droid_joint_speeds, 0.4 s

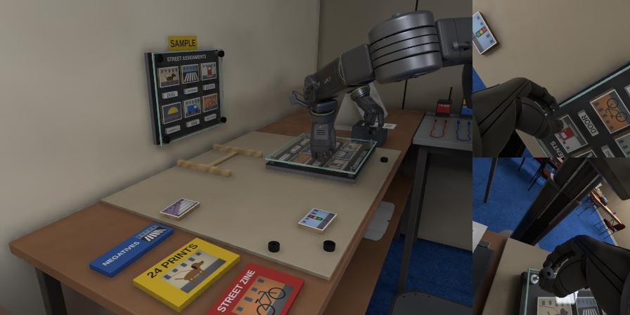R joints 97 40 -121 107 128 -68 -106, 364 -134 88, 0 0 -100, -90 43 0, 14, tips 13 26 104, 20 52 105, 6 53 105, -8 35 47, -19 35 43. L joints 91 68 -110 118 91 -60 149, 429 207 100, 13 -79 -61, 15 -59 79, 14, tips 13 -26 104, 20 -52 105, 6 -53 106, -8 -34 55, -18 -33 50. Torso joints 723. Base. Camera 133 1096 394, 51 -79 -32, -84 -54 -2

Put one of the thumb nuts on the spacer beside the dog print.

[-0.09, -0.03, -0.02, -0.05, -0.05, 0.06, -0.03, 1.00, 0.000, 0.000, 0.000, 0.000, 0.000, 0.000, 0.000, 0.000, 0.000, 0.000, 0.000, 0.000, 0.000, 0.000, 0.000, 0.00, 0.00, 0.00, 0.00, 0.00, 0.00, 0.00, 0.83, 0.000, 0.000, 0.000, 0.000, 0.000, 0.000, 0.000, 0.000, 0.000, 0.000, 0.000, 0.000, 0.000, 0.000, 0.000, 0.002, 0.000, 0.000, 0.000]
